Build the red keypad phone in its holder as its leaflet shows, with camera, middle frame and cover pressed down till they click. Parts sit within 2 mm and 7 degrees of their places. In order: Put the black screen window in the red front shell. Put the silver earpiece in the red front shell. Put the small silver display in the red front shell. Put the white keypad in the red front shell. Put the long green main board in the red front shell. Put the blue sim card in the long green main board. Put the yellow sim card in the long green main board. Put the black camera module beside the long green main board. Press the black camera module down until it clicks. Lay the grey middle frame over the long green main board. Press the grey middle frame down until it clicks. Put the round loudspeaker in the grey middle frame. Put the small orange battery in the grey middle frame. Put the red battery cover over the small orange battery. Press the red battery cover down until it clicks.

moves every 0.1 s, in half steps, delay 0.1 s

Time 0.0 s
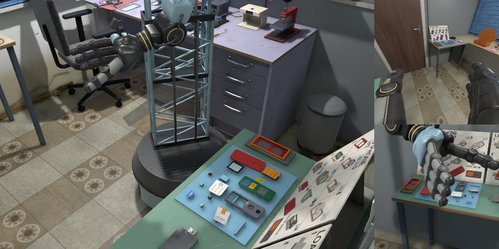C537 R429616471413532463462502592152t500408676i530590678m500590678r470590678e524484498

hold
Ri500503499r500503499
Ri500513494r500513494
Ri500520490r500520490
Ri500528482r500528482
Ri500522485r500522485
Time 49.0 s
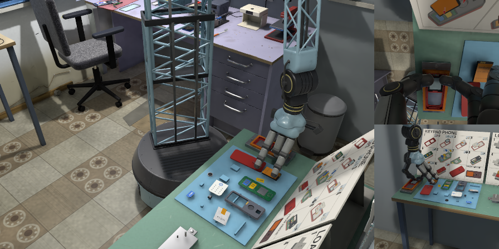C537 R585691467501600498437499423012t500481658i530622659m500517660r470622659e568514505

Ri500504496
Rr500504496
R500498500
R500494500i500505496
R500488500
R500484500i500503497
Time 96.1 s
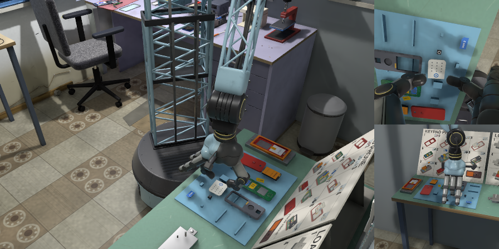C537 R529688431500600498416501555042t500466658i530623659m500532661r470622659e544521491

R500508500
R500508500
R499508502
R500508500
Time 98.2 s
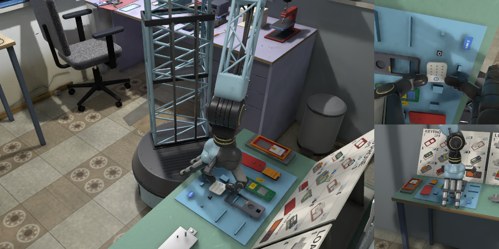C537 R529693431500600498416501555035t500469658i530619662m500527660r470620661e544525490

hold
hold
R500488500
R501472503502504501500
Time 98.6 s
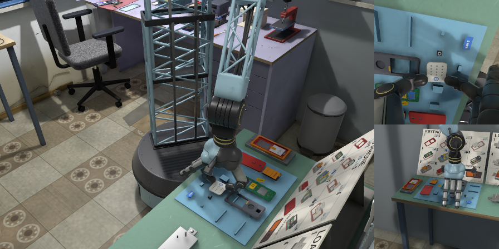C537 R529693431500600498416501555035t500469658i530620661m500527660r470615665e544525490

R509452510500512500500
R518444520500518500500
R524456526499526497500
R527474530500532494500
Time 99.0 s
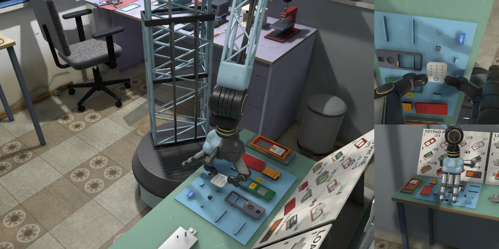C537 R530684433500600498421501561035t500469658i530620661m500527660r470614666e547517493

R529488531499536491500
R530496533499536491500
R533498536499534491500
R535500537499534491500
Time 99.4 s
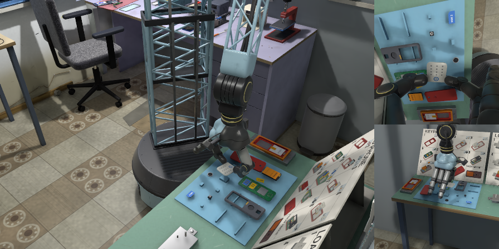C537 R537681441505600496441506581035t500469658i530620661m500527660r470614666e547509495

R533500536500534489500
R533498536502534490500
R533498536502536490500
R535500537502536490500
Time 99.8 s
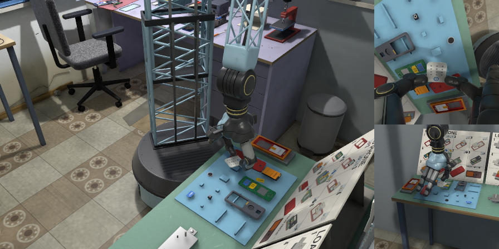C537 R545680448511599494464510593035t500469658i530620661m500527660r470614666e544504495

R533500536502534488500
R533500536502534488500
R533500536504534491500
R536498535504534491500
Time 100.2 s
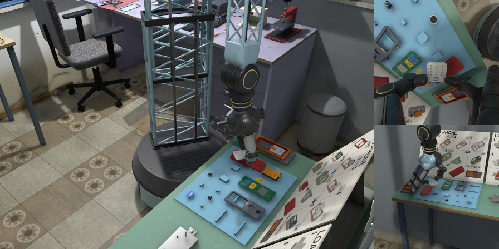C537 R552681456517598492490510599035t500469658i530620661m500527660r470614666e534502493

R532498529503528493500e429498483
R520498525504522495500
R518502526506520496500e531498508
R526502527504524495500e577494521
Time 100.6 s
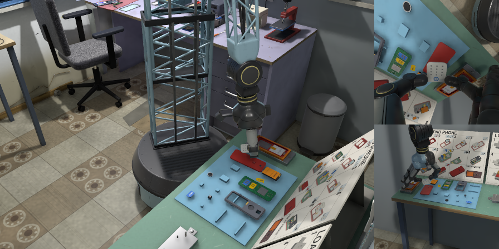C537 R557681461519598491509508599035t500469658i530620661m500527660r470614666e525501491

R531500531504528495500
R532498534506532496500
R531498536506536496500
R533502536508536497500
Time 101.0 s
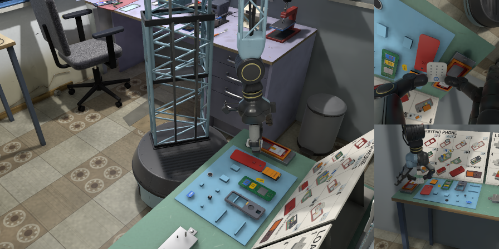C537 R563681468521597490529504596035t500469658i530620661m500527660r470614666e539500495

R534506535508534497500
R527514530507530498500
R524522526505526498500
R522526521505522498500
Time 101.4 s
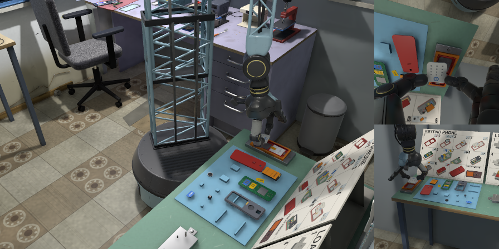C537 R570682475521597490552498585035t500469658i530620661m500527660r470614666e549501499

R516528515503516499500
R507522509503510499500
hold
hold
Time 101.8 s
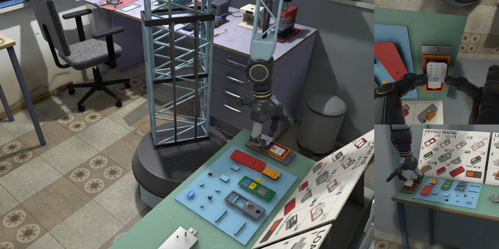C537 R573688478521597490562495578035t500469658i530620661m500527660r470614666e555506499

hold
R500500500
hold
hold
hold
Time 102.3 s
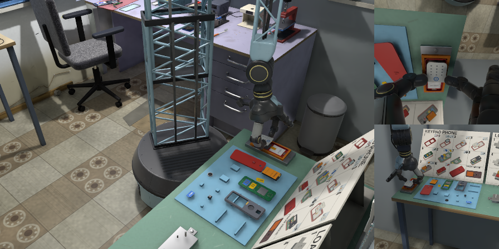C537 R573688478521597490563495578035t500469658i530620661m500527660r470614666e554506499

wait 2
R500502500497502497500
R500504500494502493500
R502508501492500493500
R501508498490500492500
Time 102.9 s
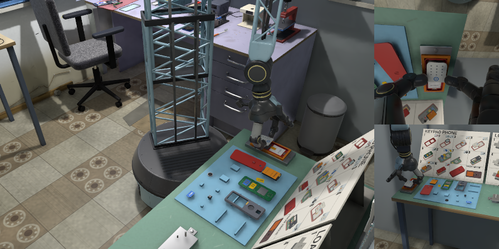C537 R573688478523597488563495577035t500469658i530620661m500527660r470614666e557507500

R499508497492502493500
R501504498
R501504498496500499500
R500504500
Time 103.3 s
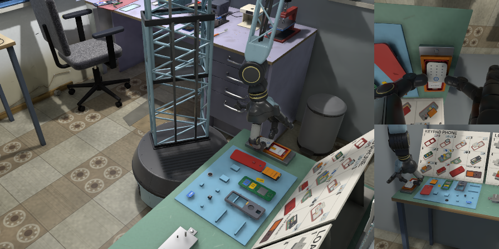C537 R574690478527595484563495577035t500469658i530620661m500527660r470614666e562509502

R499504502
hold
hold
R500500500
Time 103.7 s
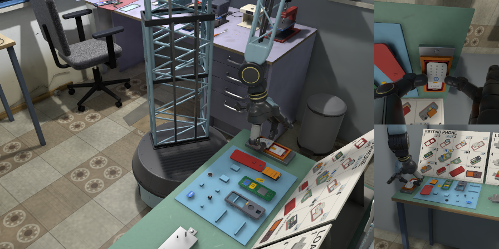C537 R574690478527595482563496577035t500469658i530620661m500527660r470614666e563510503

hold
hold
R497500497
hold
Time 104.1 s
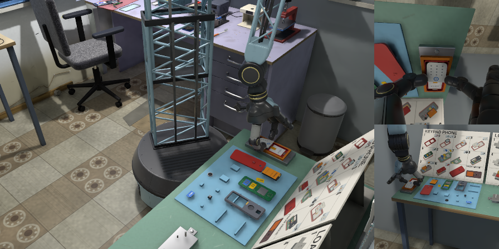C537 R574690478527595482563496577035t500469658i530620661m500527660r470614666e564510503

hold
R499500502
R499500502497502501500
R499500504494502504500
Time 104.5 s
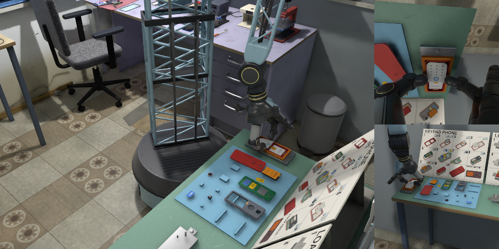C537 R573690477527595482563496577035t500469658i530620661m500527660r470614666e563511503

R499502504493500506500
R500502504
R497500501
Rm500499500r500503498
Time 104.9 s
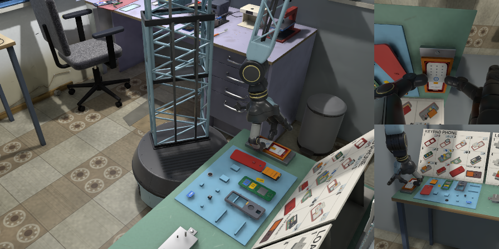C537 R573691478525595479564500577035t500469658i530620661m500527660r470614666e570511507

Rt500500501m500499500r500501500
Rt500499500m500501500
hold
Rt500498500m500502500r500498501
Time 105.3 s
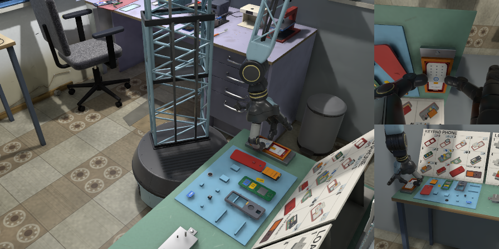C537 R573690478525595479564501577035t500469658i530620661m500527660r470614665e570511507

Rt500496500i500501499m500504500r500503498
Rt500497500i500502498m500504500r500506496
hold
hold
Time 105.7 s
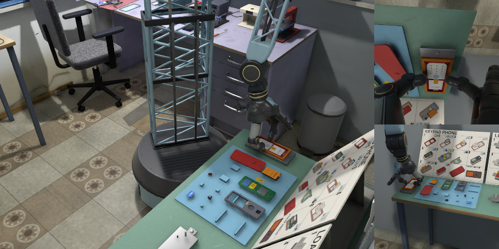C537 R573690478525595479564501577041t500466658i530620661m500530660r470617663e570511507

Ri500504497r500502498
Ri500505496r500505496
hold
Ri500503497
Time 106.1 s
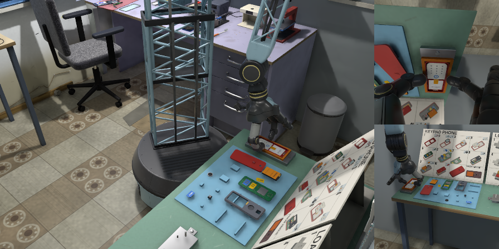C537 R573690478525595479564501577043t500465658i530622659m500532660r470619662e570511507

Rr500505496
hold
R499498502i500504496
R499496502t500501500
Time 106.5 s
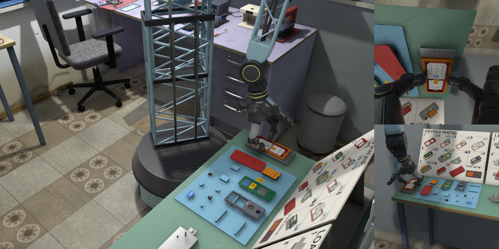C537 R573690478525595479564500577043t500465658i530621660m500532660r470624658e570511507

R500490500r500501499
R500486500
R500488500
hold
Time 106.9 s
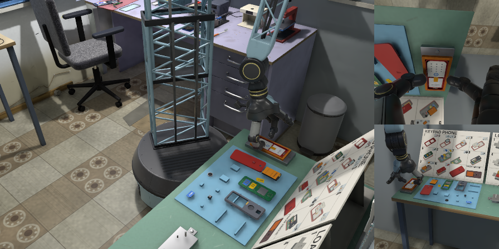C537 R573688478525595479564501577043t500466658i530622660m500532660r470625657e570510507

hold
hold
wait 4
R499484497
R497470490t500503500i500503497m500498500
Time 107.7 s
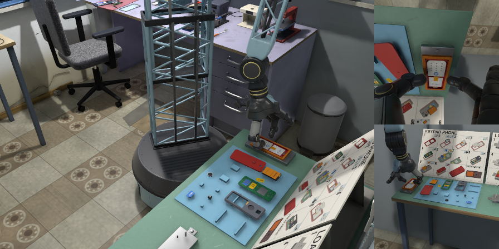C537 R573687478525595479564501577043t500466658i530622660m500532660r470625657e569508507

R491464467503500503500t500506500m500495500
R485470445506500507500
R483480433505500508500t500505500m500495500e429476468
R485492439507500509500m500495500e428492465
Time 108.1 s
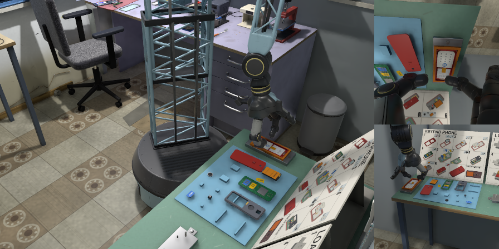C537 R571681470522596481564501577034t500471658i530621660m500528660r470625657e561502504

R489498444507500509500t500503500e410500456
R488498444507500509500t500498499m500499499e388508450
R486498443505500508500t500500499i500502498m500498499r500496503e380516451
R487498439505500508500t500501500i500504496m500499500r500499500e380524456
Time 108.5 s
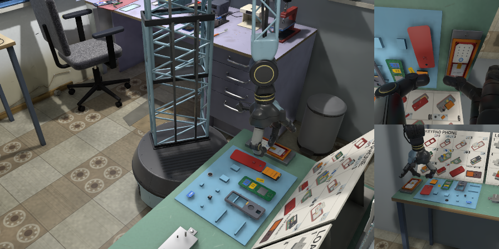C537 R568681459515598486563502577028t500472658i530621661m500524660r470625657e544502496

R486498441507502509500t500501500i500503497m500498500r500499501
R486500441509500510500i500502498r500498502
R484498421510500513500t500501500i500505496m500499500r500502499
R477504405511500515500i500503497m500501501
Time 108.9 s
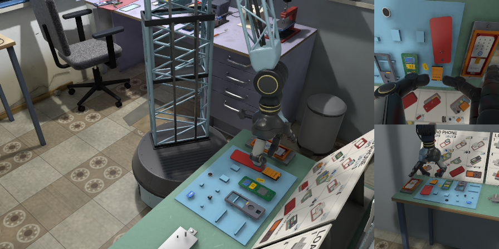C537 R565681446507599491563503577026t500473658i530619662m500522660r470622659e523508488

R477516410510502513500i500505496
R484526430507502509500t500501500i500505496
R491532456502500505500m500501500
R492532476
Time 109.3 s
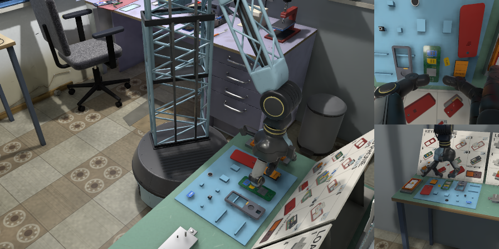C537 R561684429498600498564503577026t500473658i530622659m500523660r470625657e512523484

R495520490
R499506497
hold
hold
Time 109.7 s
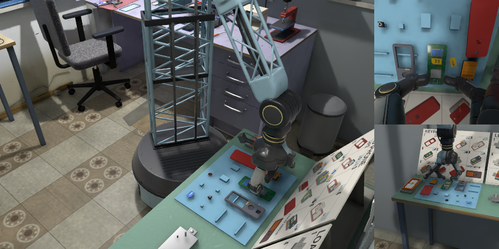C537 R560688427498600497563503577027t500474658i530625657m500524660r470625657e512529483

hold
hold
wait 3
R500510500
R500518500502500501500
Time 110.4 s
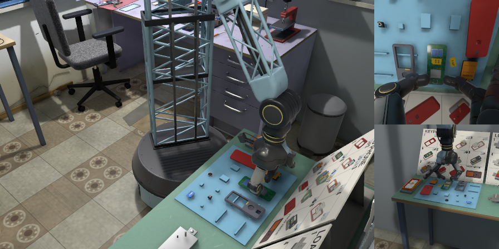C537 R560688427498600497563504577027t500474658i530625657m500524660r470625657e512529483

R498524499
R499518497503502499500
R498512499
R500504500500500500500
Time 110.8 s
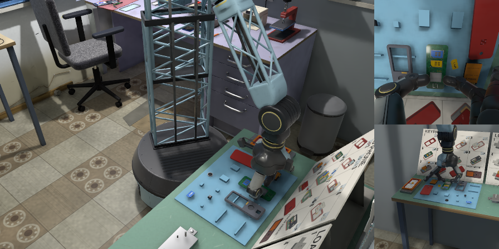C537 R560692426498600499564502577027t500474658i530625657m500524660r470625657e512533483

hold
hold
hold
R498500499
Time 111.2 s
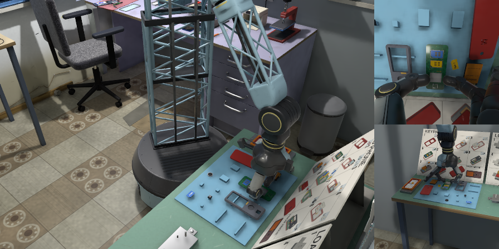C537 R560692426498600499564502577027t500474658i530625657m500524660r470625657e512534483

R500502500
R500504500
R500504500
R500504500
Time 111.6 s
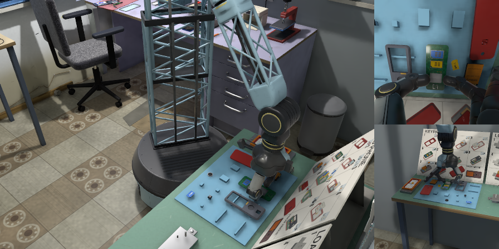C537 R560693426498600499564502577027t500474658i530625657m500524660r470625657e512535483

R500504500
R500500500
hold
hold
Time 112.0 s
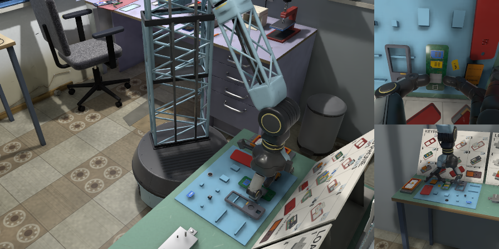C537 R560693426498600499564502577026t500474658i530625657m500524660r470625657e512535483

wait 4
R500502500
hold
hold
R500504500
hold
Rm500501501
hold
Rm500501502
hold
Rt500502500m500499501
Rt500505500m500496501
hold
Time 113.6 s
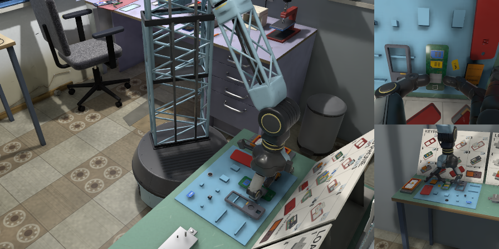C537 R560693426498600499564502577026t500474658i530625657m500523660r470625657e512535483

Rt500499500m500496501
Rm500495501
Rt500500499i500498502m500499499r500499501
Ri500496503r500497502
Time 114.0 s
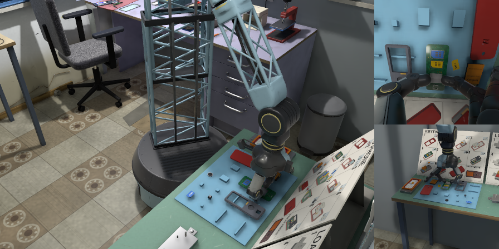C537 R560693426498600499564502577020t500475658i530625657m500519660r470625657e512535483

Rt500503499i500496504m500500499r500496503
Ri500496503m500499500r500497503
Ri500495504r500495504
hold
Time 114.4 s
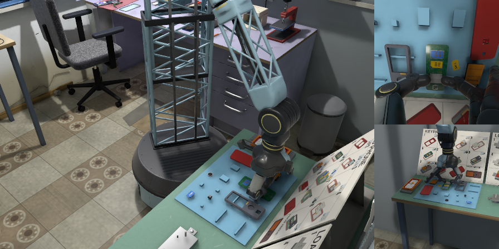C537 R560693426498600498564502577021t500476657i530621660m500519659r470621660e512535483

hold
R499492502
R500476504i500498501r500498501
R505454508
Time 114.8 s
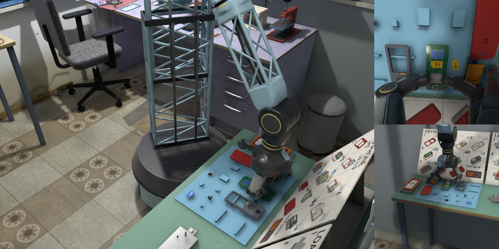C537 R560692426498600499564502577020t500476658i530617664m500520660r470617663e512533483

R509442521
R522450549
R533466575499500497500
R542482591497500497500
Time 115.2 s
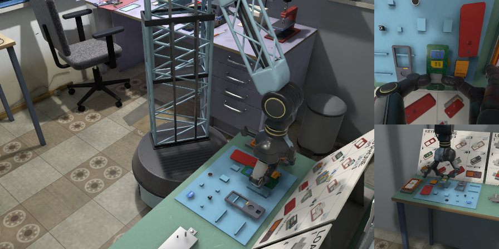C537 R562683431498600498564503577020t500476658i530615664m500520660r470615664e513523484

R542492596497500497500
R542500598499500497500
R542502596500500496500
R540504591
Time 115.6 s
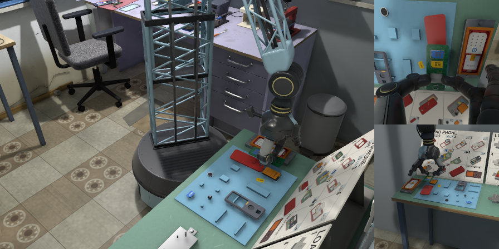C537 R571681451501600495564503577020t500476658i530615664m500520660r470615664e525511488

R536508585499498497500
R529518565
R521530547
R511534526
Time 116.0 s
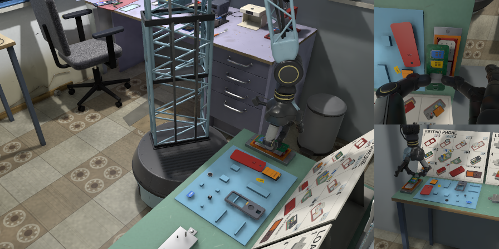C537 R579683468503600494563502577020t500476658i530615664m500520660r470615664e542506494

R505530515
R503518508
R501506503
hold
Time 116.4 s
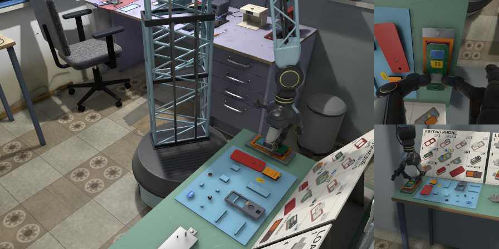C537 R581689472503600495563502577020t500476658i530615664m500520660r470615664e548510495

hold
hold
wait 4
R498502499503502499500
R498506499503502497500
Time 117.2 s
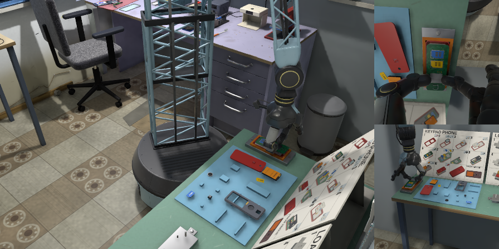C537 R581689472503600495563502577020t500476658i530615664m500520660r470615664e547510495

R496506499503500497500
R497506501
hold
R497500503
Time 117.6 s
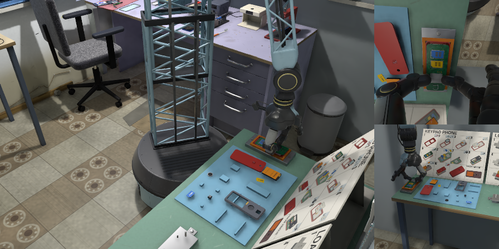C537 R580690472505600497564500577020t500476658i530615664m500520660r470615664e544512493

R497498503
R497500503
R497502501503500503500
R500504500504500506500
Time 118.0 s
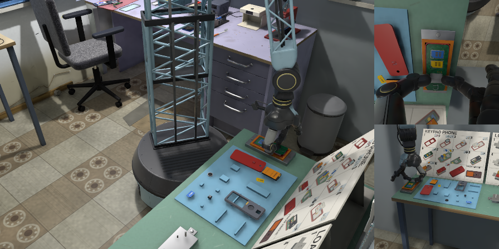C537 R580690473505600497564500577020t500476658i530615664m500520660r470615664e544512493

R500504500506502507500t500501500m500497499
R502504501
R500504500503500503500
hold
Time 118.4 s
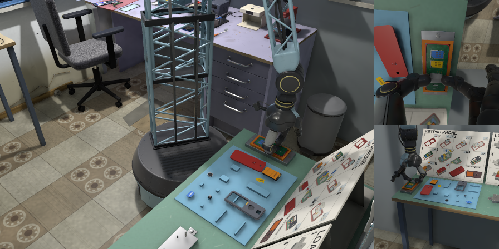C537 R580691473501600500564500577020t500476658i530615664m500520660r470615664e541514491

hold
R500500500
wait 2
R500502500
hold
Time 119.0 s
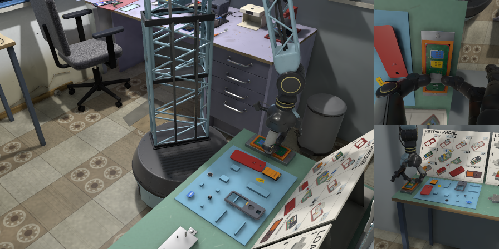C537 R579691473500600500564500577020t500476658i530615664m500520660r470615664e540515491

hold
Rm500498499
Rt500501500m500499500
Rt500499500m500501500
hold
Rt500498500
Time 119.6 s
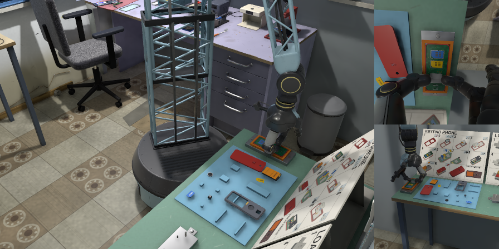C537 R579691473500600500564500577020t500476658i530615664m500520660r470615664e540515491

Rm500502500
Rt500496500m500503500
Rt500495500m500505500
Rt500495500m500505500
Rt500496501
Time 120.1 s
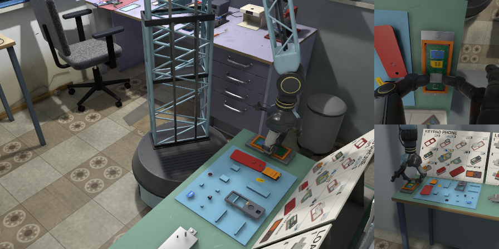C537 R579691473500600500564500577027t500473657i530615664m500523660r470615664e540515491

Rt500497501
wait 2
Rm500499500
hold
Rt500501501i500510492r500510493
Rt500503500i500508494m500499500r500508494
Ri500504497r500504497
